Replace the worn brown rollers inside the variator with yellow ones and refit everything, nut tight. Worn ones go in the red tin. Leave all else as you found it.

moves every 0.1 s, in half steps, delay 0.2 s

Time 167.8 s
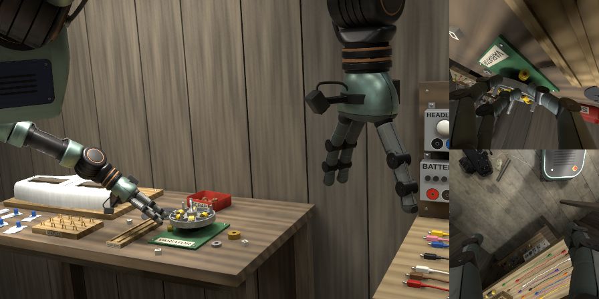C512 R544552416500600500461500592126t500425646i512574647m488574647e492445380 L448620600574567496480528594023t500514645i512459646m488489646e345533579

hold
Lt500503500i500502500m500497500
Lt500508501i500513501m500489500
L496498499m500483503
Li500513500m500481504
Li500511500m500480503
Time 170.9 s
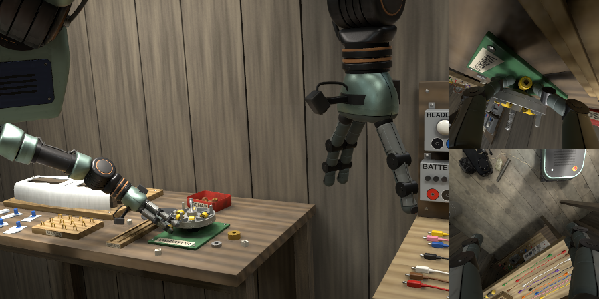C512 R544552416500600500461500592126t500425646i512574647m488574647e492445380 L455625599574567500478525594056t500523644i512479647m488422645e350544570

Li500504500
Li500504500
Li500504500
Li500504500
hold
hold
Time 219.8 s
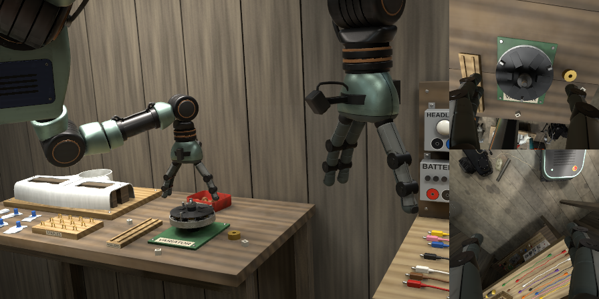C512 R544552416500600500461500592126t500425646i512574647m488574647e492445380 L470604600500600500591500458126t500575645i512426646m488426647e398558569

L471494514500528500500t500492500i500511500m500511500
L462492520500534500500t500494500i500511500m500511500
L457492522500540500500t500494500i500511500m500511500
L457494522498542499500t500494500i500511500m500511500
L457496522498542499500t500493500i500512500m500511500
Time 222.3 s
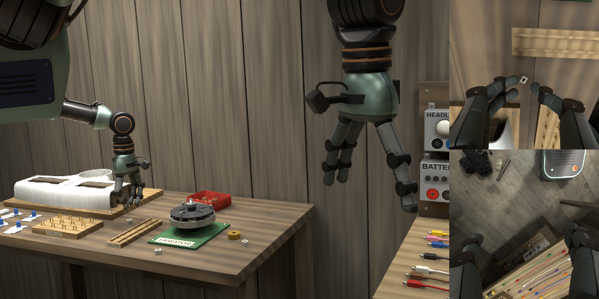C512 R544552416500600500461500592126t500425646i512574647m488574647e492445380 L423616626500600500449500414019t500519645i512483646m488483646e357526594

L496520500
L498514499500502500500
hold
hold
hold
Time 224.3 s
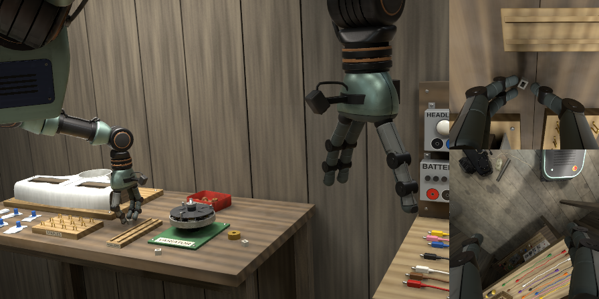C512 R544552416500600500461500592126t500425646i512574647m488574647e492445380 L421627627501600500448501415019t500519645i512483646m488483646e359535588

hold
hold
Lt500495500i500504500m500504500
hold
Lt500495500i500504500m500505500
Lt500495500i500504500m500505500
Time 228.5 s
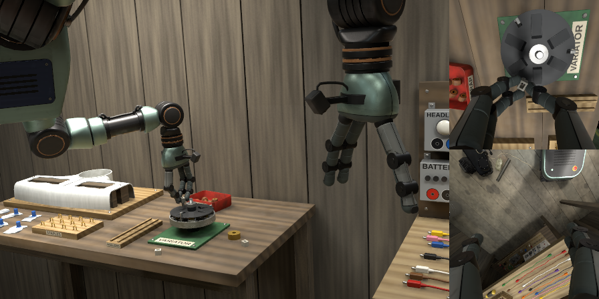C512 R544552416500600500461500592126t500425646i512574647m488574647e492445380 L462609611506600502443504418002t500510645i512488647m488494645e387553577

hold
hold
L497500501
L497504501
L498504499
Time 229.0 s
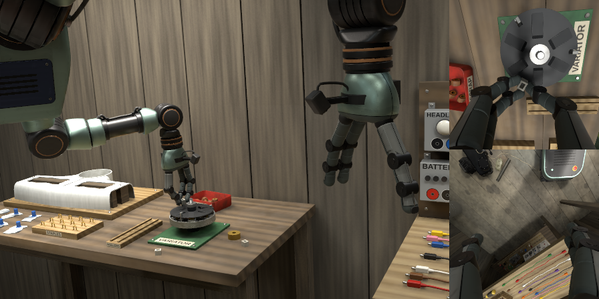C512 R544552416500600500461500592126t500425646i512574647m488574647e492445380 L462610611506600502443505418002t500510645i512488647m488494646e386553577

L498504499
hold
hold
hold
Lt500497499i500504498m500501500
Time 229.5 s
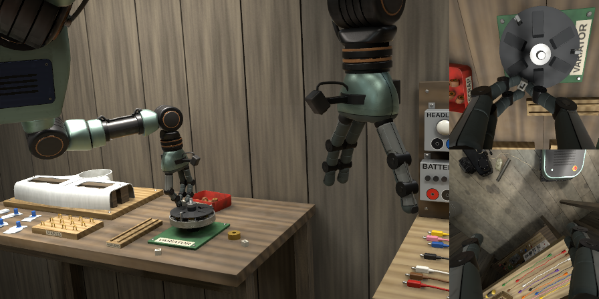C512 R544552416500600500461500592126t500425646i512574647m488574647e492445380 L462612611506600502443505418002t500510645i512488647m488494646e386554577

L498500499500502500500t500499500i500501500m500501500
L498500499500504500500t500502500i500499500m500498500
L498498499500504500500t500503500i500497500m500497500
L498494499t500504500i500496500m500495500
L498488499t500507500i500494500m500491501
L498478499501498498500t500505500i500497500
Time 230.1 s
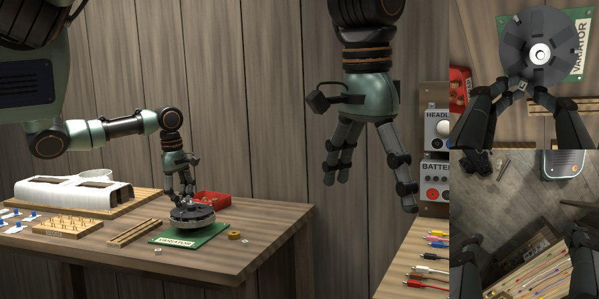C512 R544552416500600500461500592126t500425646i512574647m488574647e492445380 L462612611506600502441505419006t500512646i512486647m488493646e387554577

L497472497501500498500i500500499
L494472487500512500500m500497500
L492476477501530503500
L488486461503552503500
L485498445503572503500
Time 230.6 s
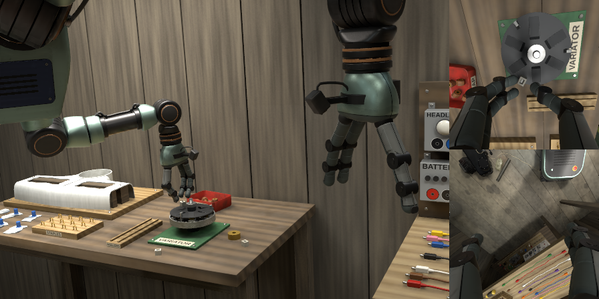C512 R544552416500600500461500592126t500425646i512574647m488574647e492445380 L462607610507600502439506421018t500518646i512482647m488484647e385552578

L483506433503588503500
L482510426503596503500
L481512428503596503500
L479512427502598505500
L480514425502600505500
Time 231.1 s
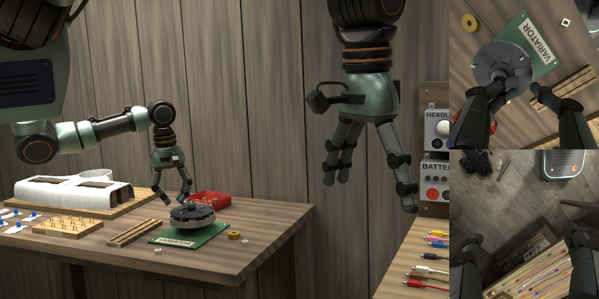C512 R544552416500600500461500592126t500425646i512574647m488574647e492445380 L459606596505600501403505475018t500518646i512483646m488483647e380556571

L482516426503600503500
L482522426501600503500
L482526431500594504500
L484532442500580504500
L486538454499564502500
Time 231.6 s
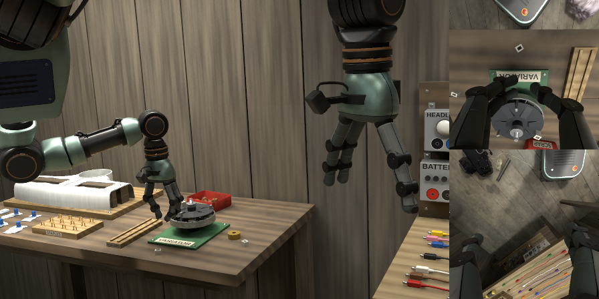C512 R544552416500600500461500592126t500425646i512574647m488574647e492445380 L454611577502600501420501560018t500518646i512483646m488483647e377563552

L490538470500542500500
L495532485500522500500
L497524497500510500500
L498516499
L497508501
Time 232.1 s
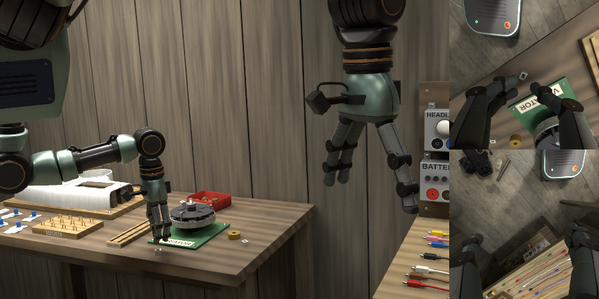C512 R544552416500600500461500592126t500425646i512574647m488574647e492445380 L451620566500600500458500591018t500518646i512483646m488483647e377565538

hold
hold
hold
L496502500500498500500
L496508500
L496518500500496500500
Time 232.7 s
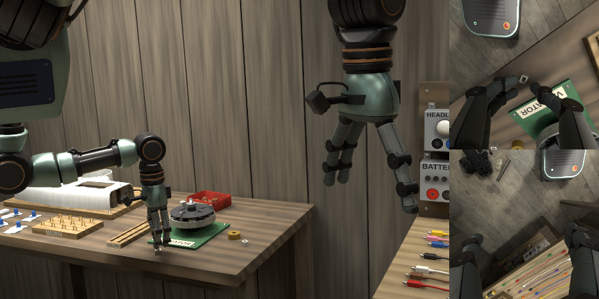C512 R544552416500600500461500592126t500425646i512574647m488574647e492445380 L451623566500600500459500591018t500518646i512483646m488483647e377565537

L496522499
L496520499
L498512499
hold
hold
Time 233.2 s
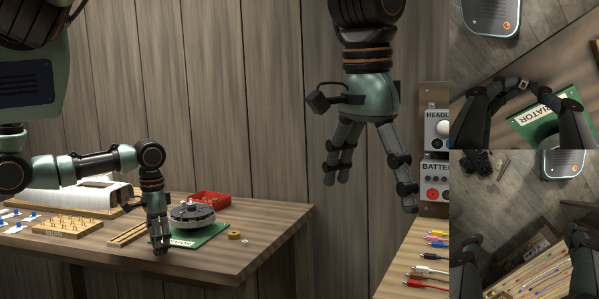C512 R544552416500600500461500592126t500425646i512574647m488574647e492445380 L451627566500600500457500590018t500518646i512483646m488483647e377565536

hold
Lt500495500i500504500m500505500
hold
L497500501t500495500i500504500m500505500
Lt500495500i500504500m500505500
Lt500495500i500504500m500505500
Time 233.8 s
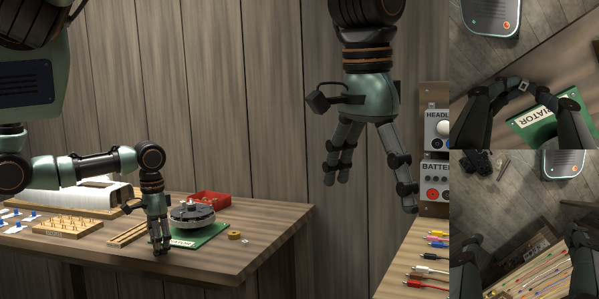C512 R544552416500600500461500592126t500425646i512574647m488574647e492445380 L451628566500600500457500590011t500514646i512486646m488487647e377565536

Lt500499500i500499500m500505500
Li500499500m500505500
Lt500496498i500503499m500501499
Lt500492497i500506498m500503498
Lt500495498i500504499m500501499
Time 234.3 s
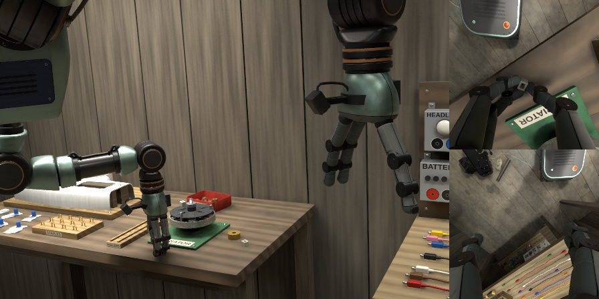C512 R544552416500600500461500592126t500425646i512574647m488574647e492445380 L451628566500600500457500590006t500512646i512486647m488492647e377565536

L497496501t500495499i500505499m500502499
L497492501t500496498m500502499
L499486502500498500500i500506498
L501476503500496500500t500495498
L505466510500486500500
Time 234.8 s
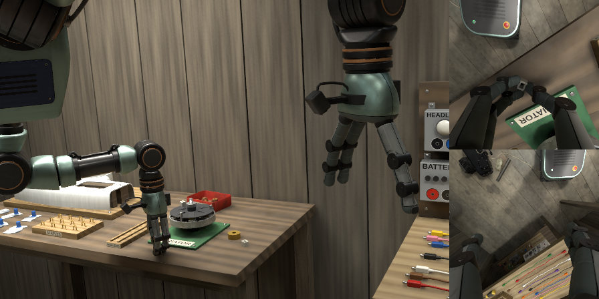C512 R544552416500600500461500592126t500425646i512574647m488574647e492445380 L451627566500600500457500590003t500510645i512487647m488493646e377565536

L512456524500470500500
L520452542500450500500m500502499
L529448557498432499500i500506498
L534446567498418499500
L536446572500412500500i500507497
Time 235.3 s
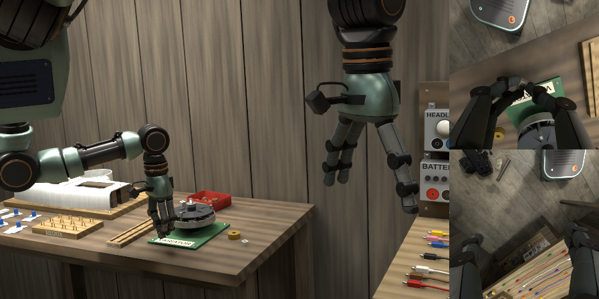C512 R544552416500600500461500592126t500425646i512574647m488574647e492445380 L454617572500600500435500576003t500510645i512487647m488493646e379565543

L535454565500418500500t500494497m500503499
L525468551500434500500
L517484534500454500500
L508500518501474498500
L503510508501488498500
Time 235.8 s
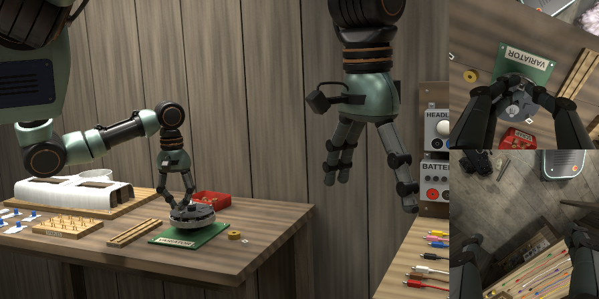C512 R544552416500600500461500592126t500425646i512574647m488574647e492445380 L463606588500600500402500518002t500509645i512487647m488494646e388561561

L499510504
L497506501
L498502499
hold
hold
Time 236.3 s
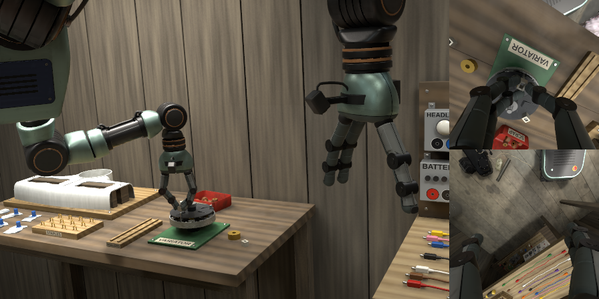C512 R544552416500600500461500592126t500425646i512574647m488574647e492445380 L464608590500600500400500509002t500509645i512487647m488494646e390561562

hold
L496500500499498497500t500494498i500508497m500501500
L495502502495498496500
L494504504493498495500
L494508504494498493500
L496508500495498496500
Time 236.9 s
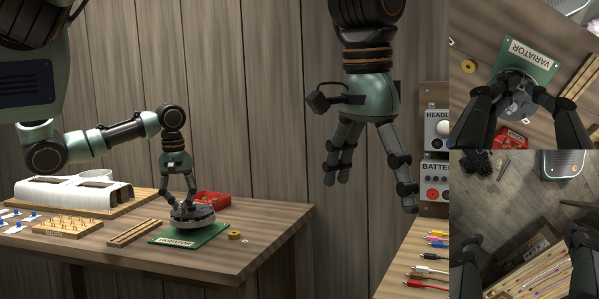C512 R544552416500600500461500592126t500425646i512574647m488574647e492445380 L464608590502600498400502508003t500509645i512487647m488493646e389561563

L496506499
hold
hold
hold
hold
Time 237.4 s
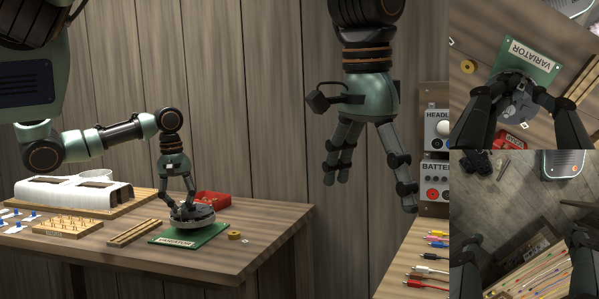C512 R544552416500600500461500592126t500425646i512574647m488574647e492445380 L463610590504600496400505507002t500509645i512487647m488493646e386560565

L497502501
L497504501
L498506499
L498504499
hold
L497500501
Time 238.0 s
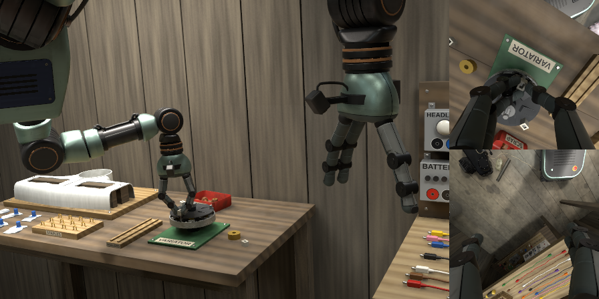C512 R544552416500600500461500592126t500425646i512574647m488574647e492445380 L463611590504600496400504507002t500509645i512487647m488493646e386560565

hold
hold
L498498499500498500500t500496498i500506497
L498498499500496500500t500499500i500502500m500501500
Lt500501500i500499500m500499500
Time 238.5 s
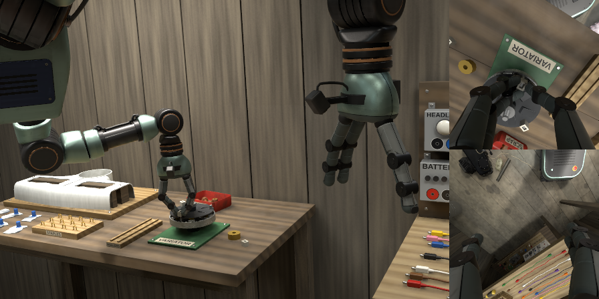C512 R544552416500600500461500592126t500425646i512574647m488574647e492445380 L463611590504600496400505507003t500509645i512487647m488493646e386560564

L500498500500496500500t500502500i500498500m500497500
L498494499500498500500t500503500i500497500m500496500
L497488501t500504500i500496500m500495500
L497480501501502498500t500506500i500495500m500492500
L503474499i500498500
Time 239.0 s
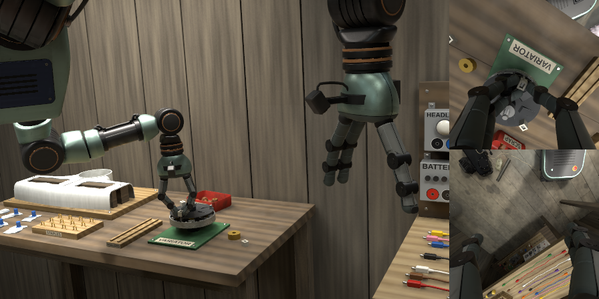C512 R544552416500600500461500592126t500425646i512574647m488574647e492445380 L463611590504600496400504504007t500512646i512485647m488491646e387560564

L514476492500492500500i500501500
L530482484499480502500
L551496473499464504500t500501500
L572508464500448504500
L589520455502436505500
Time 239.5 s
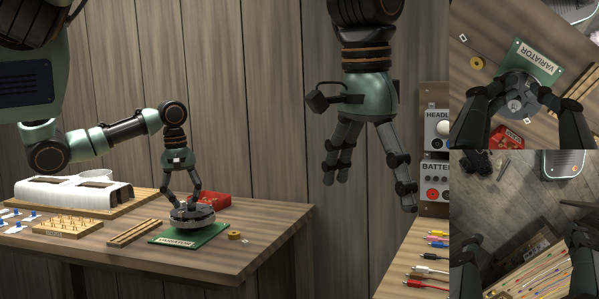C512 R544552416500600500461500592126t500425646i512574647m488574647e492445380 L468606588504600496400504496018t500518646i512483647m488483646e390560564

L594526451502432505500
L597528450503428503500
L591528454503432503500
L578532460502442501500
L561534470502454501500
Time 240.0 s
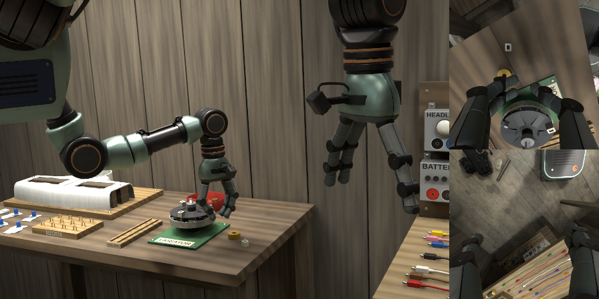C512 R544552416500600500461500592126t500425646i512574647m488574647e492445380 L492612576501600499420500440019t500518646i512483647m488483646e415562547

L537532482502470501500
L519528490501484498500
L503522497501494498500
L497514501
L497506501
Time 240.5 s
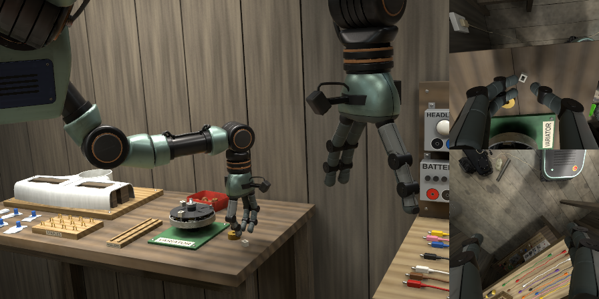C512 R544552416500600500461500592126t500425646i512574647m488574647e492445380 L504621570500600500441500419019t500518646i512483647m488483646e429557542

hold
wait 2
L497500501500498500500
L497504501
L497512501498498499500
L497516503498498499500
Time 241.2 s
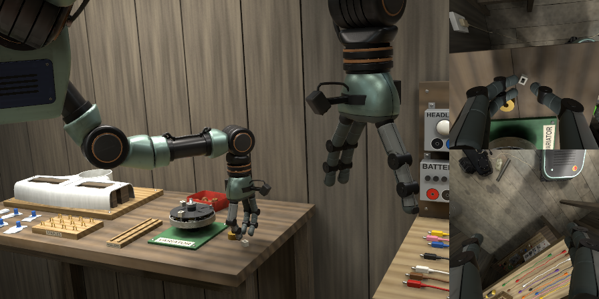C512 R544552416500600500461500592126t500425646i512574647m488574647e492445380 L504622570500600501441500419019t500518646i512483647m488483646e430557542

L497518503
L499516502501498498500
L497512501
L497506501
L497502501
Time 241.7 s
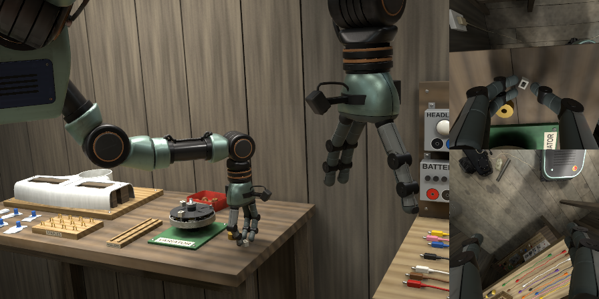C512 R544552416500600500461500592126t500425646i512574647m488574647e492445380 L504626570500600500443500418019t500518646i512483647m488483646e430556543

hold
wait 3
L496500500
hold
hold
hold
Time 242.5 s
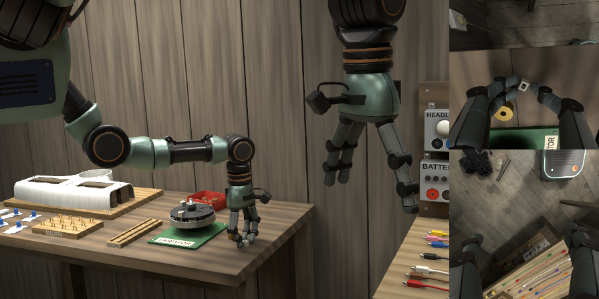C512 R544552416500600500461500592126t500425646i512574647m488574647e492445380 L504628570501600500443500418019t500518646i512483647m488483646e430556543

Lt500494500i500506500m500504500
L497498501
Lt500494500i500506500m500504501
Lt500494499i500506499m500505500
Lt500499500i500501500m500505500
Li500501499m500506499
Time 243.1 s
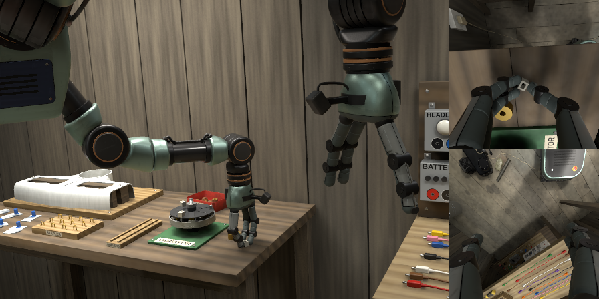C512 R544552416500600500461500592126t500425646i512574647m488574647e492445380 L504628570501600500443500418009t500513646i512488647m488487647e430556543

Lm500505500
Lm500505500
Lt500496498i500504498m500501499
Lt500492497i500506498m500502498
L497496501t500493497
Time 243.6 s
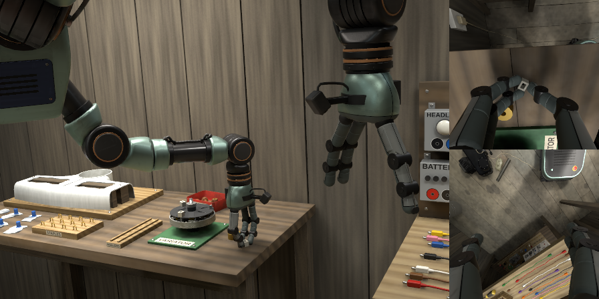C512 R544552416500600500461500592126t500425646i512574647m488574647e492445380 L504628571501600500443500418005t500513646i512488647m488493647e430556543

L497492501t500495498m500501499
L497484503500498500500t500496499
L493474506500496500500
L487464516500484500500
L475456531500468500500
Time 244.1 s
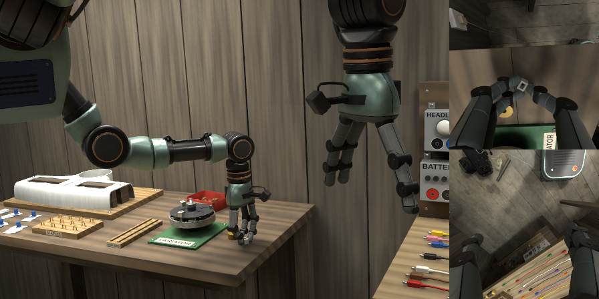C512 R544552416500600500461500592126t500425646i512574647m488574647e492445380 L504626571500600500444500417003t500511645i512488647m488494645e430556543

L462450552500450500500
L449450570500432500500
L440448582498422499500
L437448585498416499500
L444456577499422502500
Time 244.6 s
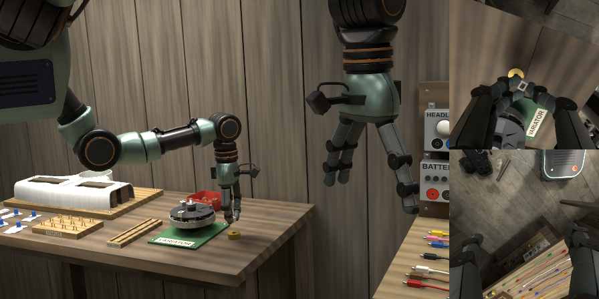C512 R544552416500600500461500592126t500425646i512574647m488574647e492445380 L495614583501600501483501401003t500511646i512488647m488494645e423558549

L453468565499434502500
L465486546500452500500
L476502527500472500500
L489508511500488500500
L496508505t500496498m500500501
